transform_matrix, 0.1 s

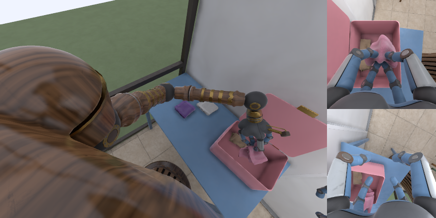R 398 -581 1069, 0 0 -100, -71 71 0, 90, tips 0 -55 179, 54 0 179, 0 54 179, -54 0 179. L 513 -262 1048, -13 -53 -84, -82 -41 39, 16, tips 0 27 178, 29 3 178, 2 -9 178, -8 1 179. Base. Head 35 58. Camera 92 35 1687, 43 31 -85, 57 -82 0
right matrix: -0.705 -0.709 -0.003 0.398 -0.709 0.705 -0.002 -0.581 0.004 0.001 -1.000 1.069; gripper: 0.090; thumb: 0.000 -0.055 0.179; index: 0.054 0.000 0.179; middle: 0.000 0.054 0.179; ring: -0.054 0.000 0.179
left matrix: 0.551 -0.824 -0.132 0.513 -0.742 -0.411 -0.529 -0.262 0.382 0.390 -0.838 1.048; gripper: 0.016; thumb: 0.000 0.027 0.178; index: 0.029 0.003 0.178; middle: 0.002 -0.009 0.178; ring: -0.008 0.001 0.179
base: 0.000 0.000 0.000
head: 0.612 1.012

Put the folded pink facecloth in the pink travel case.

right matrix: -0.705 -0.709 -0.003 0.398 -0.709 0.705 -0.001 -0.580 0.003 0.001 -1.000 1.069; gripper: 0.089; index: 0.055 0.000 0.179; middle: 0.000 0.055 0.179; ring: -0.055 0.000 0.179
left matrix: 0.552 -0.824 -0.129 0.510 -0.738 -0.411 -0.535 -0.273 0.387 0.390 -0.835 1.030; gripper: 0.001; thumb: 0.000 0.015 0.173; index: 0.012 0.000 0.170; middle: 0.000 0.008 0.168; ring: 0.010 0.000 0.167
head: 0.611 1.012
